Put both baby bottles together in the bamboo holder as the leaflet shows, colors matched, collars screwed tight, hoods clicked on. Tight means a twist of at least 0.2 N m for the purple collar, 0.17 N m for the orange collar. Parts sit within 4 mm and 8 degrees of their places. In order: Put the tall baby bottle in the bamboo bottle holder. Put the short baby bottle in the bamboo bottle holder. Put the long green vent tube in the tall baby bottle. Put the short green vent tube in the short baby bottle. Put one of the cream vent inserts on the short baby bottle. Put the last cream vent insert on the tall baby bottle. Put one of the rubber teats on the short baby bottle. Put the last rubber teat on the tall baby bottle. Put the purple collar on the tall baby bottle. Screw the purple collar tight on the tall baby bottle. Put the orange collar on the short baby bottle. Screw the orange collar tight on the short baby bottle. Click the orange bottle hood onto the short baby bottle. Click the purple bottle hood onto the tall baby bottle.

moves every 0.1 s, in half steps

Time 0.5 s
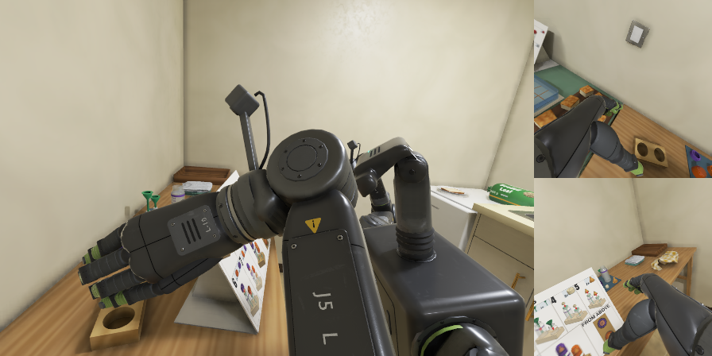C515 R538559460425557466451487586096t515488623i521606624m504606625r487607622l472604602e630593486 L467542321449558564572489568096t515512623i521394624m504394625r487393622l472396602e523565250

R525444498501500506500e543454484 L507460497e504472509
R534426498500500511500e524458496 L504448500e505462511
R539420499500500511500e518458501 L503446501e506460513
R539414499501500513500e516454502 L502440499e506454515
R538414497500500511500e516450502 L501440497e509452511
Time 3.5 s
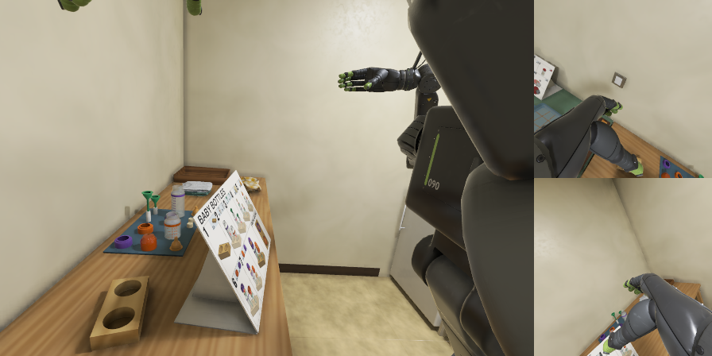C515 R566472459412535467456473586096t515488623i521606624m504606625r487607622l472604602e649530483 L467475321449558564572489568096t515512623i521394624m504394625r487393622l472396602e530507263

Le495500509
hold
hold
hold
B501499501
B503493507
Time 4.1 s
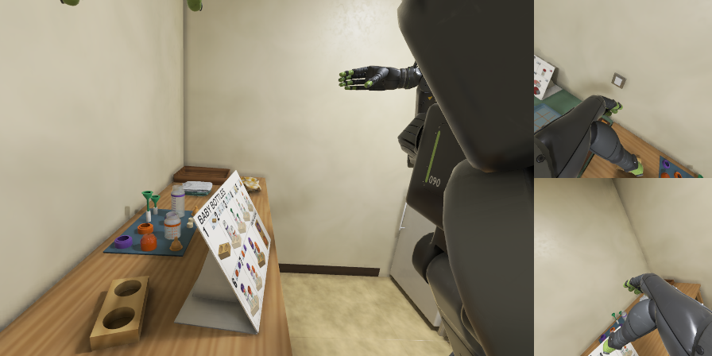C515 R566471459412535466456473586096t515488623i521606624m504606625r487607622l472604602e649529483 L467474321449558564572489568096t515512623i521394624m504394625r487393622l472396602e529507264

B508482516
B514471527
B520461536
B524453544
B528446549
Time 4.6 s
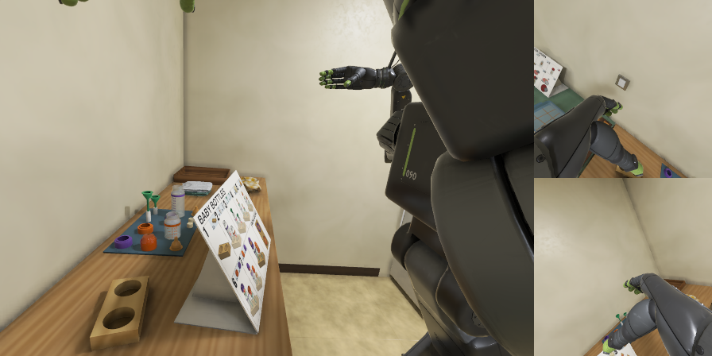C515 R550471470416535458448473581096t515488623i521606624m504606625r487607622l472604602e630529503 L465474323443558558565489575096t515512623i521394624m504394625r487393622l472396602e532507273

B530443553
B530443553
B529444553
R501496494 B528448549
B524454543
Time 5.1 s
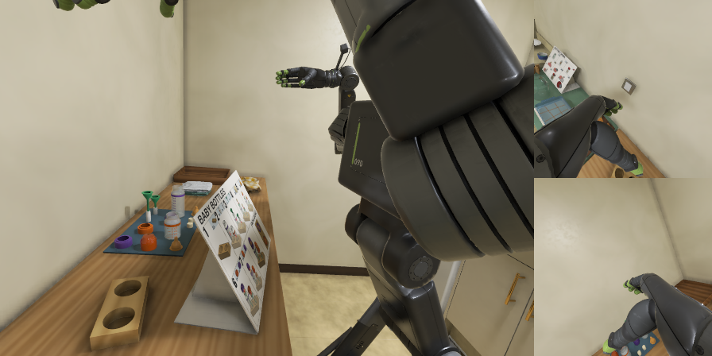C515 R515472487426535443434473570096t515488623i521606624m504606625r487607622l472604602e588528534 L459474327433558546550489586096t515512623i521394624m504394625r487393622l472396602e535507289

B520461536
B514471527
L504498494 B508483516
hold
hold
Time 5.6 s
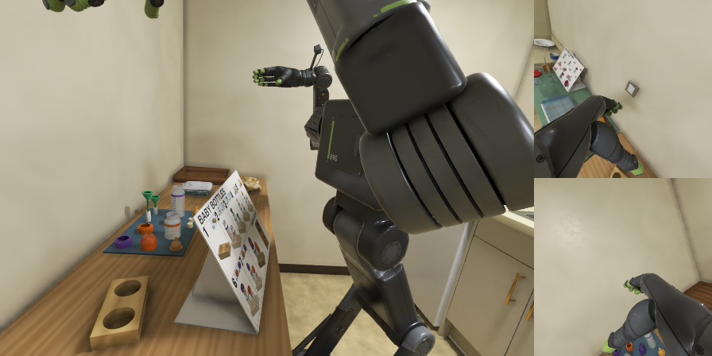C515 R497472492431535437428473564096t515488623i521606624m504606625r487607622l472604602e566528545 L456474328430558540542489590096t515512623i521394624m504394625r487393622l472396602e536507297

hold
hold
hold
hold
hold
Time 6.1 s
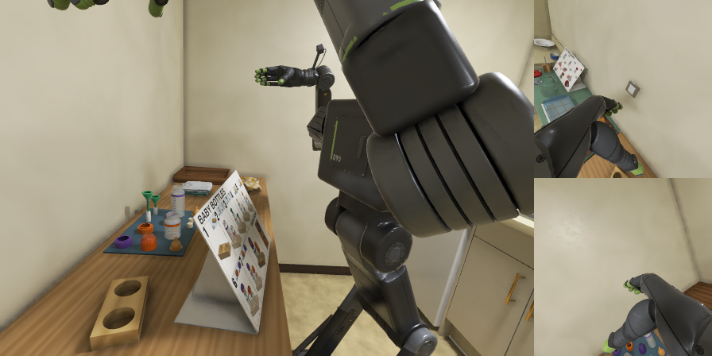C515 R499471492431535437428473564096t515488623i521606624m504606625r487607622l472604602e567529545 L457474327430558541543489590096t515512623i521394624m504394625r487393622l472396602e535507297

hold
hold
hold
hold
E500504
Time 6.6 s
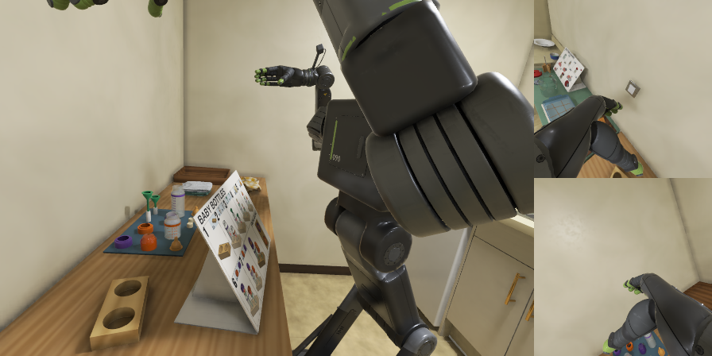C515 R499471492431535437428473564096t515488623i521606624m504606625r487607622l472604602e567528545 L457474327429558541543489590096t515512623i521394624m504394625r487393622l472396602e535507297

E501524
E503554
E505581
E505591
E504578
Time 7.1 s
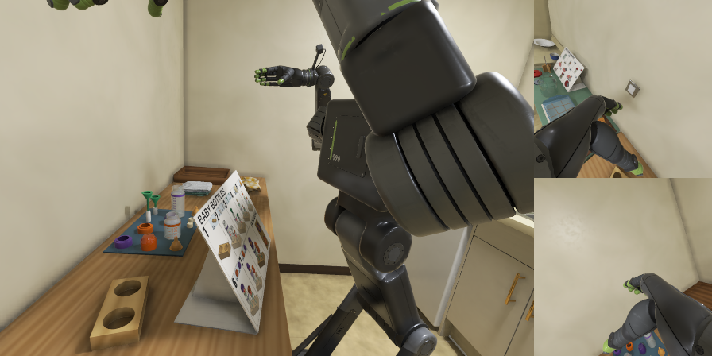C515 R499471492431535437428473564096t515488623i521606624m504606625r487607622l472604602e567528545 L457474327430558541543489590096t515512623i521394624m504394625r487393622l472396602e535507297

hold
hold
hold
hold
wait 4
Ri501500500r500495501
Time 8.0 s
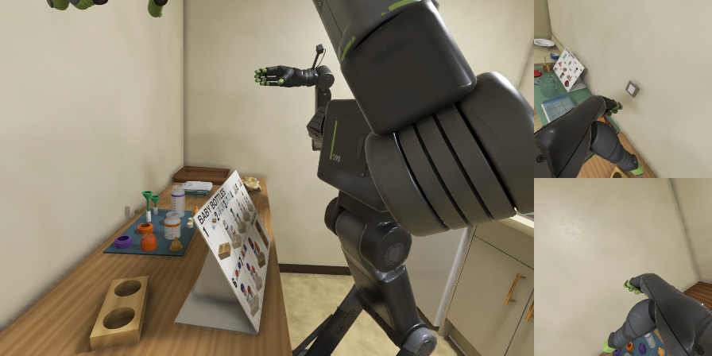C515 R499471492431535437428473564096t515488623i521606624m504606625r487607622l472604602e567528545 L457474327430558541542489590096t515512623i521394624m504394625r487393622l472396602e535507297

Rm501500500r500472499l501485506
Ri502500500m502500500r501440477l505454502
Rr502442452l507437477
Rr505468448l506454454
Rr502494469l504483458
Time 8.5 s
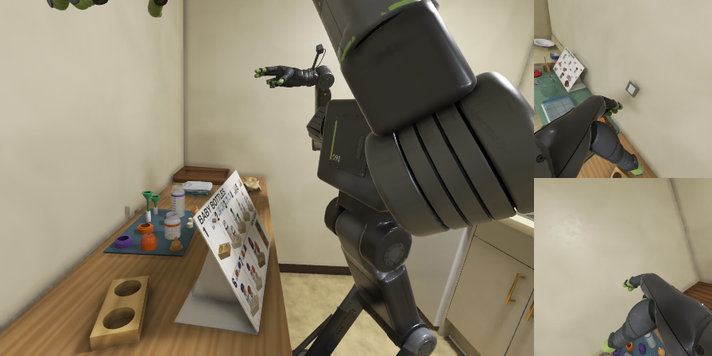C515 R499471492431535437428473564096t515488623i523605624m506606625r490540577l478539582e567528545 L457474327430558541543489590096t515512623i521394624m504394625r487393622l472396602e535507297

Rr500500490l501500481
Rr500500498l500502495
Rr500500499l501500498
R496500490496496498500
R492500474490486494500r500500499l500500498
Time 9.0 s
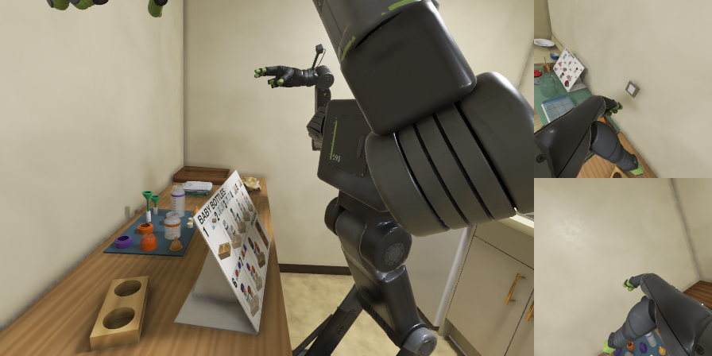C515 R499471491432534435427474563096t515488623i523606624m506606625r490540567l479538560e567528545 L457474327429558541543489590096t515512623i521394624m504394625r487393622l472396602e535507297

R487502452482474490500
R483504432474464484500
R483504414464454476500
R487502398454446467500
R495500388443440455500
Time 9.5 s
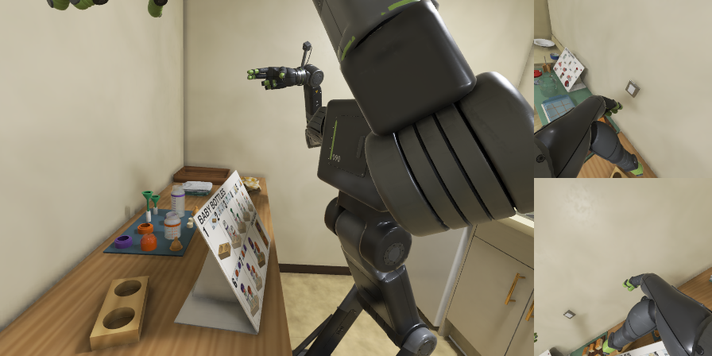C515 R497472471465521409407504537096t515488623i523606624m506606625r490540566l478539559e560525547 L457474327429558541542489590096t515512623i521394624m504394625r487393622l472396602e535507297

R501494384435436441500e440472509
R505488388429436427500e434472507
R503482394425438411500e428470503
R495478404425444397500e432466501
R481476414427450383500e426468497
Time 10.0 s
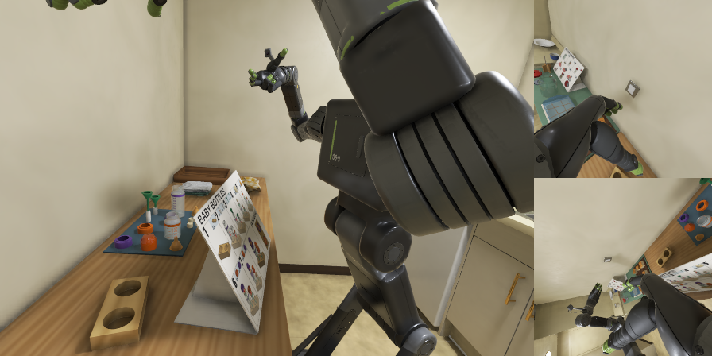C515 R498466446510465407433567468096t515488623i523606624m506606625r490540566l478539559e545518548 L457474327430558541542489590096t515512623i521394624m504394625r487393622l472396602e535507297

R461484424433458371500e426468493
R441496431440466363500e426466489
R419518433448476355500e430466485
R405544435456484352500e430466481
R399570439466494356500e436468479
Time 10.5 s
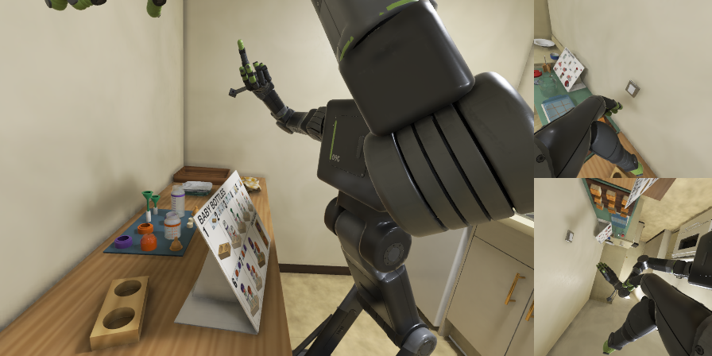C515 R478469431463437432530561427096t515488623i523606624m506606625r490540566l478539559e527509546 L456474327430558541542489590096t515512623i521394624m504394625r487393622l472396602e535507297

R401594445474502362500
R411612451483508372500
R428622461491512384500
R442626469497516396500
R458616478501518414500
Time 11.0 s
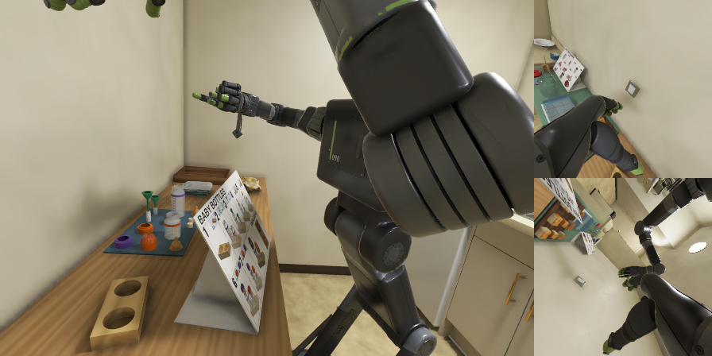C515 R457499422418492444556502417096t515488623i523606624m506606625r490540566l478539559e514504541 L456474327430558541542489590096t515512623i521394624m504394625r487393622l472396602e535507297

R472604486503518430500
R484584492503514446500
R492558496504510464500e484498490
R496530498502506480500e490504494
Re496502498
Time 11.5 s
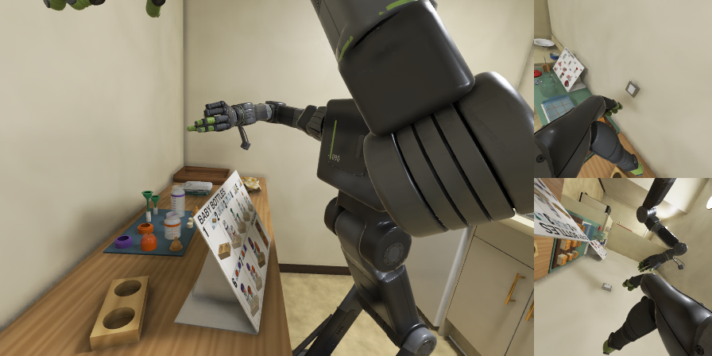C515 R453516421415522452546485412096t515488623i523606624m506606625r490540566l478539559e509501538 L456474327430558541542489590096t515512623i521394624m504394625r487393622l472396602e535507297

hold
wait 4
R504496498
hold
R506496500
R504496500
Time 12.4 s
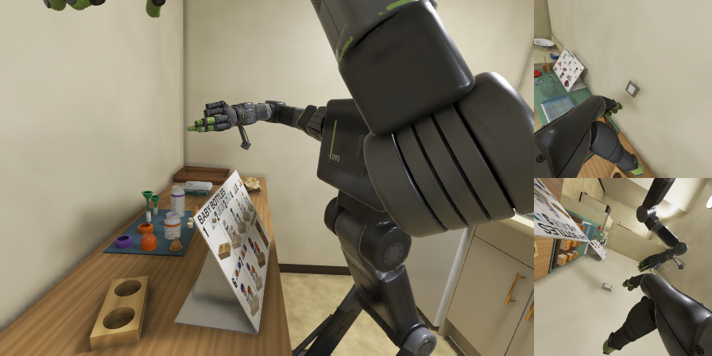C515 R453515421415522452546485412096t515488623i523606624m506606625r490540566l478539559e509501538 L456474327430558541542489590096t515512623i521394624m504394625r487393622l472396602e535507297

hold
hold
R500498500
R492500504500502500500
R474504510502508500500
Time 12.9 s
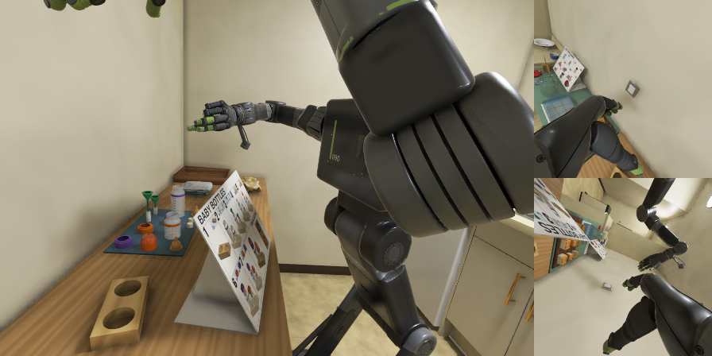C515 R452515421415522453545485412096t515488623i523606624m506606625r490540566l478539559e509501538 L456474327430558541542489590096t515512623i521394624m504394625r487393622l472396602e535507297

R452508523504516498500
R432514533508524498500e494504498
R413522549510530496500
R399532561514536494500
R387540579518540490500e490504494
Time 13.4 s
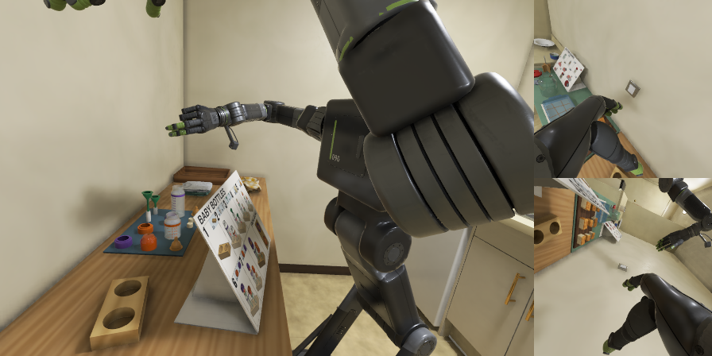C515 R432521433407528475523491403096t515488623i523606624m506606625r490540566l478539559e508501537 L456474327430558541542489590096t515512623i521394624m504394625r487393622l472396602e535507297

R385552593522542486500e486510490
R387566609526544482500e488514494
R397574619530542476500e486512492
R413584627532538470500e486510490
R431592631532532462500e486514492
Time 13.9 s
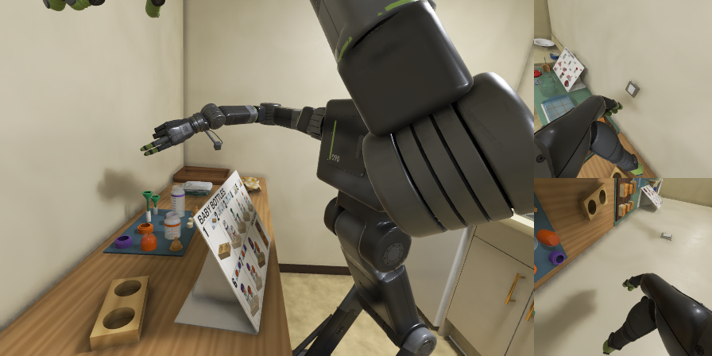C515 R407540463413548515490513401096t515488623i523606624m506606625r490540566l478539559e504503535 L456475327430558541542489590096t515512623i521394624m504394625r487393622l472396602e535507297

R451594627530526458500e484516490
R471596618525518454500e484518490
R491594608517510452500e484516490
R507588594509502450500e486518488
R517576576501496452500e488520488
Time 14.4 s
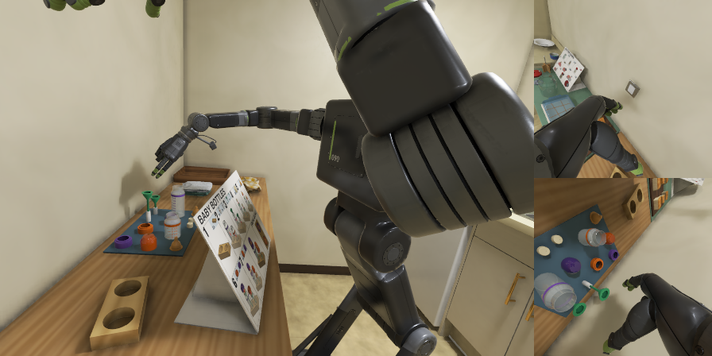C515 R404564491440574531491532406096t515488623i523606624m506606625r490540566l478539559e501507533 L456474327430558541542489590096t515512623i521394624m504394625r487393622l472396602e535507297

R525566560493492456500e488524488
R527552548486488462500e490524490
R526542536480486470500
R524532526478484478500
R520520518476486484500
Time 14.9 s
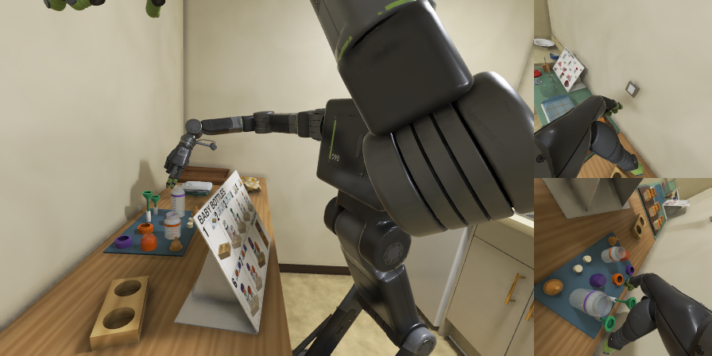C515 R411577500460590513509518402096t515488623i523606624m506606625r490540566l478539559e499512531 L456474327430558541542489590096t515512623i521394624m504394625r487393622l472396602e535507297

R516510514476488490500
R512506510476490494500
R510502508480492498500
R506500506484494498500
R504498504490496500500
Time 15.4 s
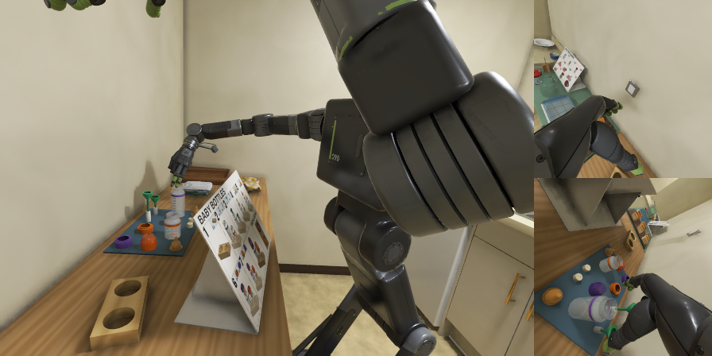C515 R413578502463593495516501401096t515488623i523606624m506606625r490540566l478539559e498515530 L456474327430558541542489590096t515512623i521394624m504394625r487393622l472396602e535507297

hold
hold
Ri500498501
R504502498t500506501i500491501m500494500
R504508498t500511501i500486501m500488500
R504518498t500512501i501488500m500488500
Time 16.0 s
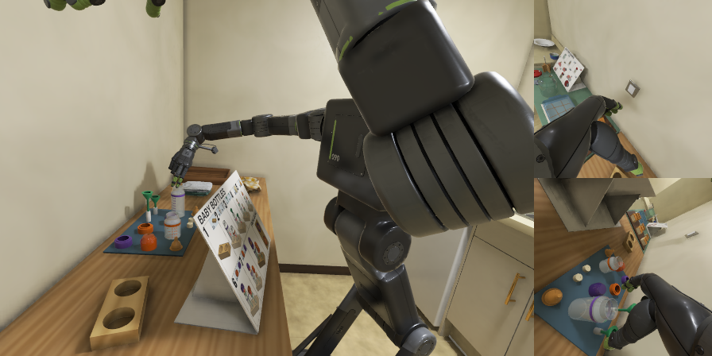C515 R413579502462592494517500401089t515494624i523596626m506600625r490540566l478539559e498516530 L456474327430558541542489590096t515512623i521394624m504394625r487393622l472396602e535507297

R504526498t500506500i501497500m500489500
R504538500t500505500i500498500m500495500
R502542500m500499500
R502546500t500511501i499493500m500497500r500501498l501500499
R502542498t500502500i500501500m500499500r500501500l501500500
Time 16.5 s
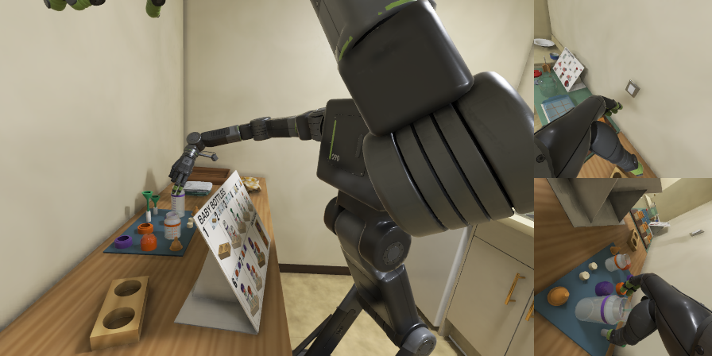C515 R413589502462592493517500401070t515504625i523589626m506590625r490540565l478539559e497520528 L456474327430558541542489590096t515512623i521394624m504394625r487393622l472396602e535507297

R504526498t500508500i500498500m500495500r500500499l500500499
R504510498t500497500i500502500m501500500r500500501l500500501
Rt500497500
Rm500502500
R502496500
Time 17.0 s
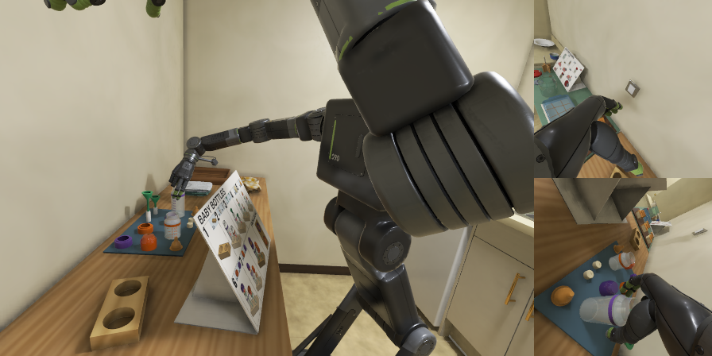C515 R413593501462592493517500401068t515506625i523589626m507589625r490540566l479539560e496522527 L456474327430558541543489590096t515512623i521394624m504394625r487393622l472396602e535507297

hold
hold
R502496498500498500500t500504500i500496500m500494500
Rt500510500i500490500m500489500
R502496498500496500500t500511500i500489500m500488500
Rt500510500i500489500m500489500
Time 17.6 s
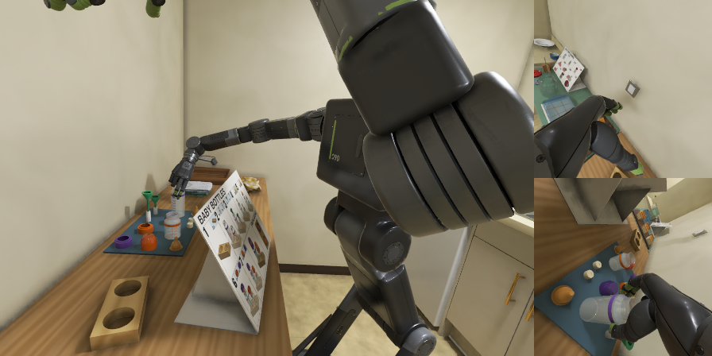C515 R413592501463592493519500402051t515513625i523580626m506579626r490541566l479539560e496522527 L456474327430558541542489590096t515512623i521394624m504394625r487393622l472396602e535507297

R504498500500496500500t500499500i500495500m500499500
R504494500t500503499i500499499m500499499l500500499
R504472498502496500500t501510498i500498499m500497498r500500497l500500498
R502444492t501516498i500496499m500494498l501500497
R506418474500498502500t501514499i499494500r500500497
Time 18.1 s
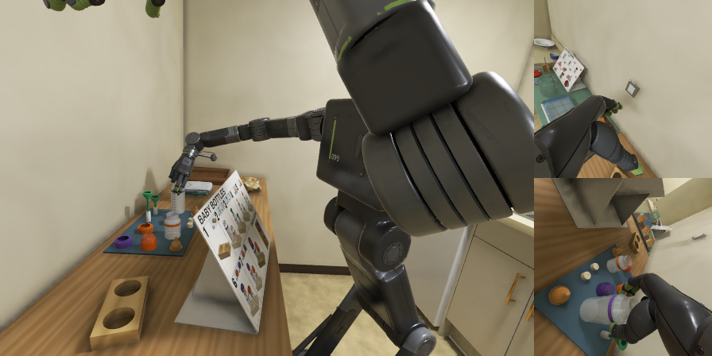C515 R413586501463593493521500402049t515514624i524579625m506578625r490540563l479539557e496520527 L456474327430558541542489590096t515512623i521394624m504394625r487393622l472396602e535507297

R509408452t500515499i499491500m500492499r500500497l501501497
R513412426500498500500i499491499
R517426408500496500500r500500497l500500498e498472504
R519444392t501515498r500500497l500500498
R519456388500496500500
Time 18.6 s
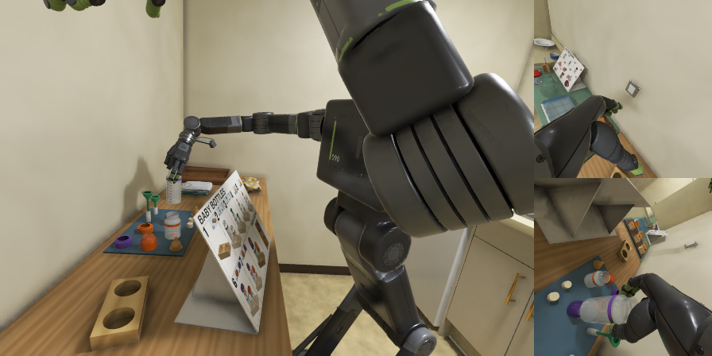C515 R416569481462592492523501403049t515513625i523578625m506577625r491540559l479540554e498513530 L456474327430558541542489590096t515512623i521394624m504394625r487393622l472396602e535507297

R521468384500494500500r500501497l500501498
R521474382
R521480382498496500500
R521484380498496500500r499501499l500501499e468494466
R521488380498494500500e460496456
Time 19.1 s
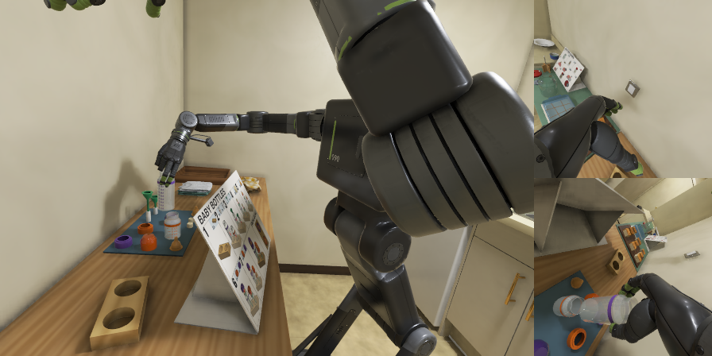C515 R420564452463592490527500404049t515513625i523578625m506577625r490542557l478541552e492513524 L456474327430558541543489590096t515512623i521394624m504394625r487393622l472396602e535507297

R521492380500494500500e459494452
R523498380500494500500e457498446
R523500380
R523502380500496500500
R521502382498496500500
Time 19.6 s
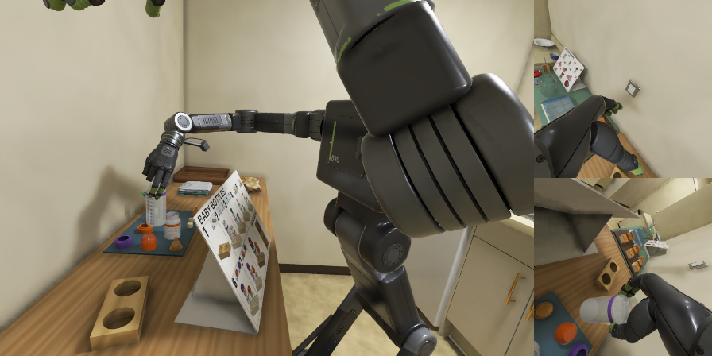C515 R424565423464593489531501405049t515513625i523578625m506577625r490542556l478541551e481512511 L456474327430558541542489590096t515512623i521394624m504394625r487393622l472396602e535507297

R519506382498494500500
R521510382e463502418
R521514382500496502500e467498414
R521516384500496502500e469502406
R521518382500494502500e475510402
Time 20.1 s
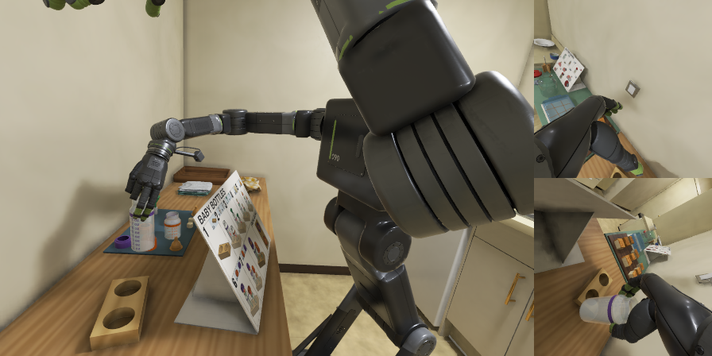C515 R427568395464593487534500406049t515513625i523578625m506577625r490542556l478541551e472513491 L456474327430558541542489590096t515512623i521394624m504394625r487393622l472396602e535507297

R521520382e481512400
R521522384498496500500e487510398
R521530390e493518396
R519536394500498500500
R519542400500498502500
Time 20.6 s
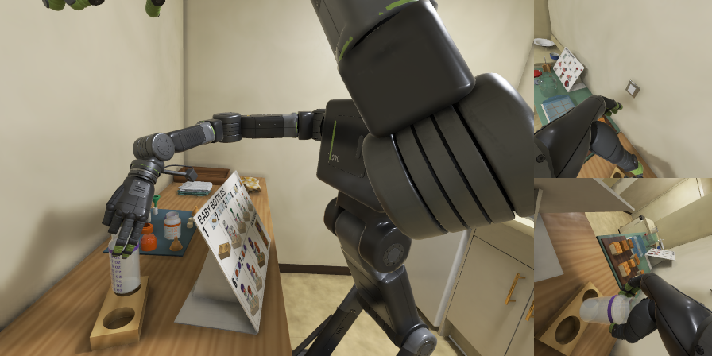C515 R431575369465593487537500407049t515513625i523578625m506577625r490542556l478541551e469517466 L456474327430558541542489590096t515512623i521394624m504394625r487393622l472396602e535507297

R515542424
R509540450t502516498r500501499
R504526478
hold
hold
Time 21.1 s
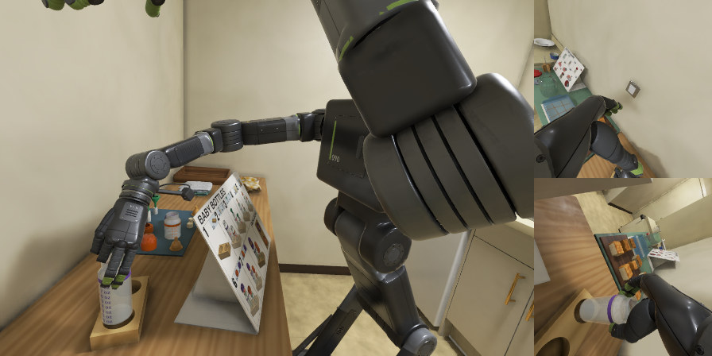C515 R432583357464592486537500407049t516513625i524578625m506577625r490543556l478541551e470522454 L456474326430558541542489590096t515512623i521394624m504394625r487393622l472396602e535507297

R502498504
hold
hold
hold
R500498504
hold
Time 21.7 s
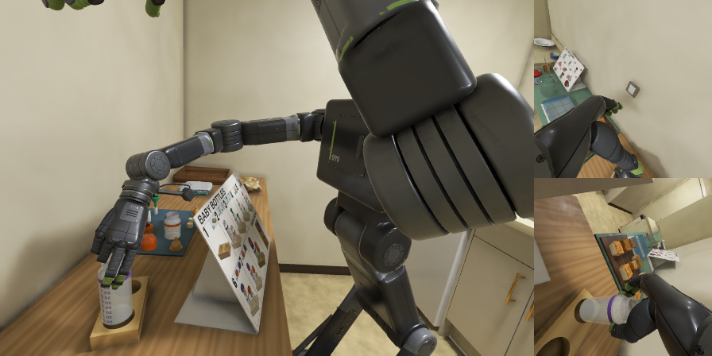C515 R432583357464592486537500407049t516513625i524578625m506577625r490543556l478541551e471522454 L456474326430558541542489590096t515512623i521394624m504394625r487393622l472396602e535507297

hold
hold
R502498504
R502502504
R502506506500500498500
R500508506
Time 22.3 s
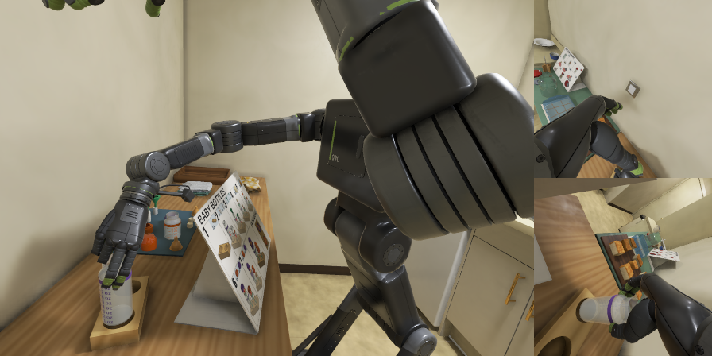C515 R432584358465593486537500407049t516513625i524578625m506577625r490543556l478541551e471523454 L456474326430558541542489590096t515512623i521394624m504394625r487393622l472396602e535507297

R500508506500500498500
R502510506
R502510504
R502510504
R502508502
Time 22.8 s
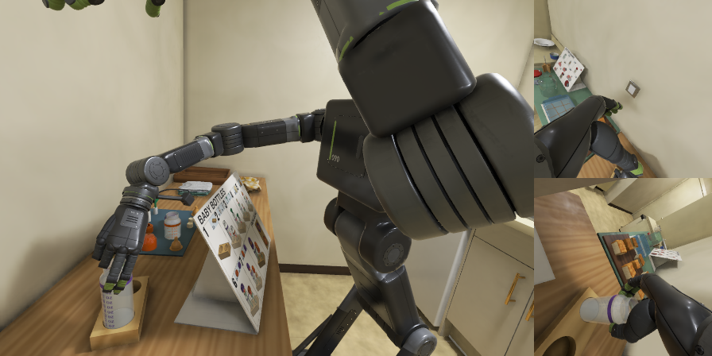C515 R432587358466593486537500407049t516513625i524578625m506577625r490543556l478541551e471525454 L456474326430558541542489590096t515512623i521394624m504394625r487393622l472396602e535507297

R502510502
R502510502
R502510502
R500508502
R500510502
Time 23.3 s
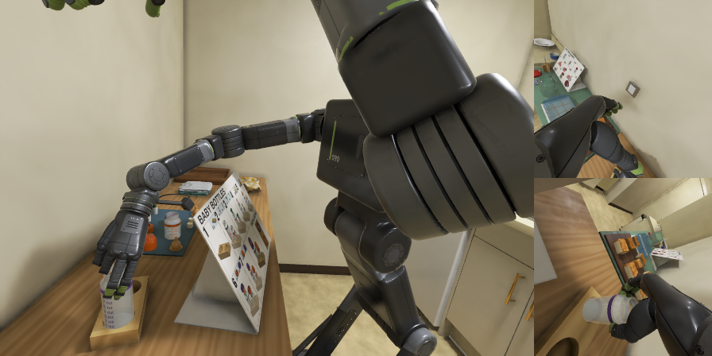C515 R432590358466593486537500407049t516513625i524578625m506577625r490543556l478541551e472527454 L456474326430558541542489590096t515512623i521394624m504394625r487393622l472396602e535507297

R502510504
R502510504e502504496
R502508504e500498494
Re500498494
hold
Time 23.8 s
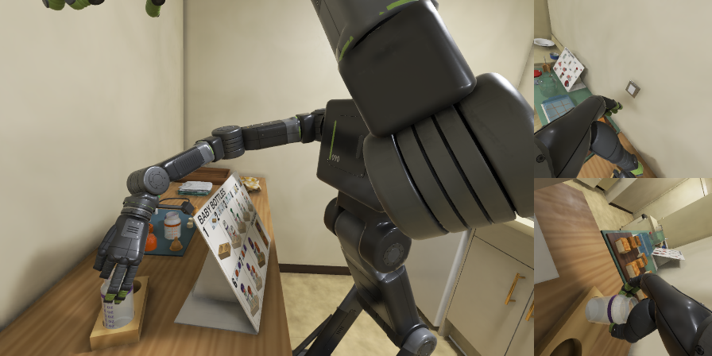C515 R432592358466593486537500407049t516513625i524578625m506577625r490543556l478541551e472527453 L456474326430558541543489590096t515512623i521394624m504394625r487393622l472396602e535507297

hold
R502498502500498500500t500508499i500496499m500496499
Rt499500500i500499500m500499500
R502498502500496500500t500499500i500501500m500501500
R502494504t500499500i500502500m500502500
R502472504t500499500i500503500m500503500
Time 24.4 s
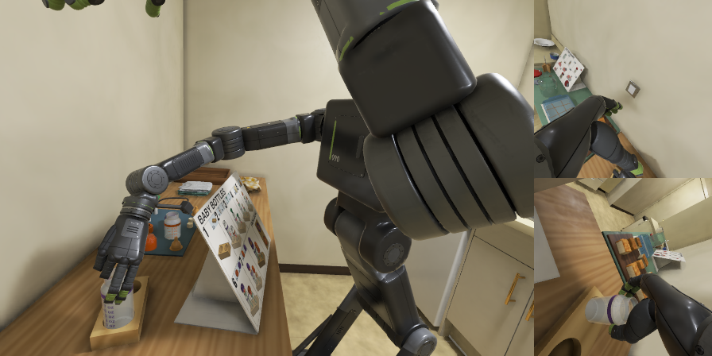C515 R432592358466593486539500408053t515511625i524580625m506579625r490543556l478541551e472528453 L456474326430558541542489590096t515512623i521394624m504394625r487393622l472396602e535507297

R500446506t500498500i500503500m500503500
R498422522500502500500t500494500i500507500m500508500r500500503l500499502
R497412546500508500500t500495500r500499504l501498505
R495414572500512500500t500497500r500498507l500499504e483438580
R493424590500516500500
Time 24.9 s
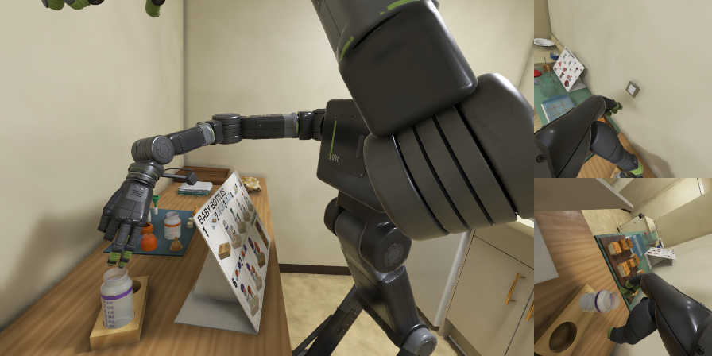C515 R431576365465593487535500406065t515506625i524587625m506587625r490541560l478540555e469517463 L456474326430558541543488590096t515512623i521394624m504394625r487393622l472396602e535507297

R493436602500518498500r500501503l500500502
R491442604500520498500r500500502
R491448606500522498500r500500502e511458598
R491450608500524500500l500500502
R491454610500524500500r500500502
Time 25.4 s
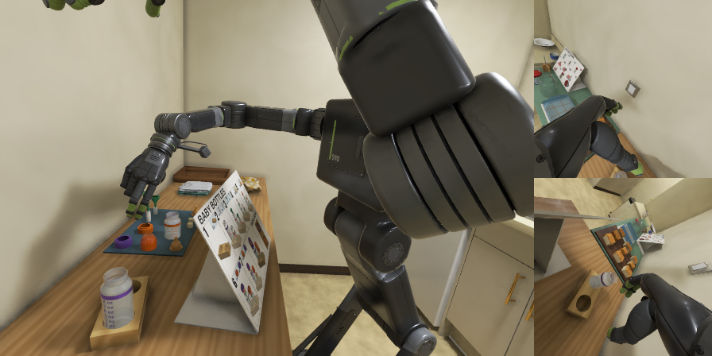C515 R429562391463593493518500402066t515506625i524587625m506587625r490541565l478540558e471506488 L456474327430558541543489590096t515512623i521394624m504394625r487393622l472396602e535507297

R491460612500524500500r500499501
R489466614500524500500l501500501
R489472614502526500500e541484588
R489480616502526498500l501499501e543486580
R489488616500526498500e549492579
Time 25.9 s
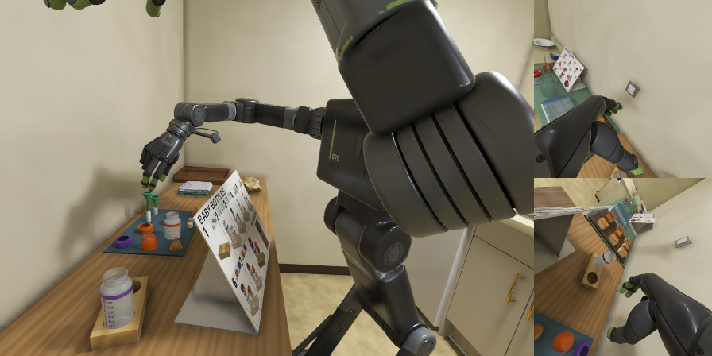C515 R427555421463593502495500400066t515506625i524587625m506587625r490540566l479539560e480502510 L456474327430558541543489590096t515512623i521394624m504394625r487393622l472396602e535507297

R491504616500524500500
R491514614500524500500
R491532610502522500500
R491552600502522500500
R493574584502520500500
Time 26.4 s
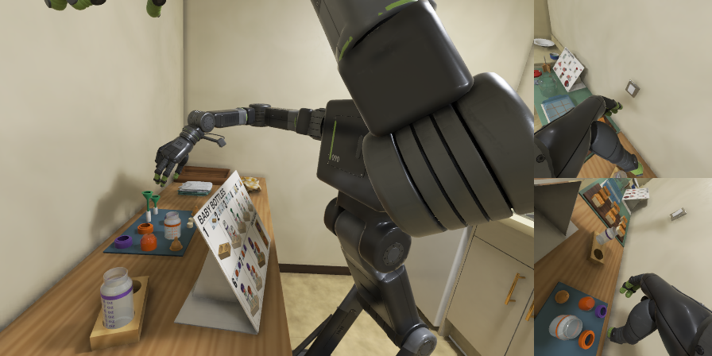C515 R425562448464593509476500403066t515506625i524587625m506587625r490540566l479539560e493505526 L456474327430558541543489590096t515512623i521394624m504394625r487393622l472396602e535507297

R495588568500518500500
R497598548500516500500e510520510
R498604534500514500500e500518500
R500592516
R502578508
